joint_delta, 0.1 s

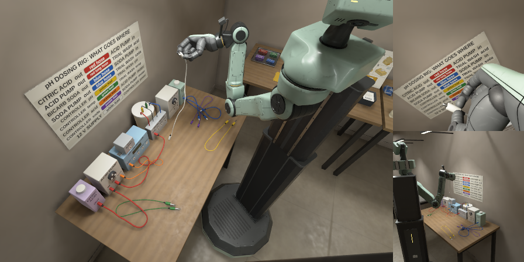R joints 105 39 130 69 -109 70, 212 -465 1466, 91 15 -39, 10 -99 -13, 0, tips 23 41 128, 25 66 132, 8 54 76, -13 51 68. Torso joints 807. Base. Camera 629 222 1976, -37 -50 -78, -82 57 3

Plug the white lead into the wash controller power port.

R500500500500500500501t501506498i501495498m500500500r500500500
